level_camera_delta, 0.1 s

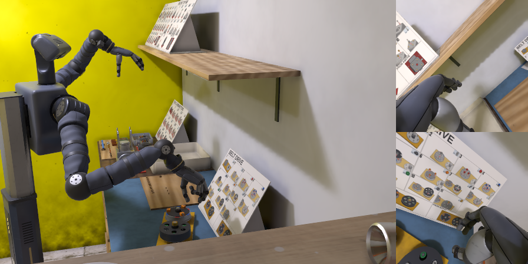R -24 635 1440, -1 100 0, 100 1 0, 29, tips 15 25 124, 24 69 125, 6 68 125, -10 40 66, -21 39 60. L -331 236 2052, 23 97 10, -96 24 -12, 96, tips 15 12 123, 21 -106 124, 4 -106 125, -13 -107 122, -28 -104 102. Camera 1609, 0 26 97, 100 1 0

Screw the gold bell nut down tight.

R519488497500489499499t500499500i500500500m500500500r500500500l499500499 L499500501
